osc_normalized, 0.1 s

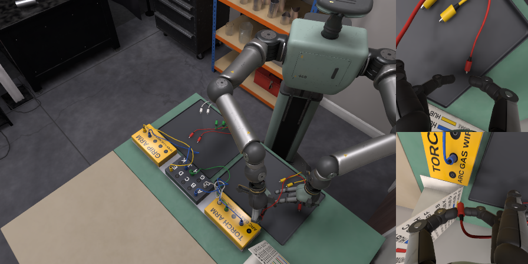R 715 -103 145, 29 28 -92, -94 28 -21, 8, tips 0 -15 129, 23 90 140, 0 10 131, -23 79 145. L 576 49 55, 1 -6 -100, -6 100 -6, 23, tips 0 21 129, 23 -102 129, 0 -20 131, -23 -102 129. Base. Camera 1177 -205 1271, -56 -18 -81, -29 96 -1

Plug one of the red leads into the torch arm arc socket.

[0.044, -0.034, -0.011, 0.020, 0.080, -0.212, 1.00, 0.000, 0.000, 0.000, 0.000, 0.000, 0.000, 0.000, 0.000, 0.000, 0.000, 0.000, 0.000, 0.002, 0.002, 0.000, 0.000, 0.000, 0.000, 0.64, 0.000, 0.000, 0.000, 0.000, 0.000, 0.000, 0.000, 0.000, 0.000, 0.000, 0.000, 0.000, 0.000, 0.000, 0.000]
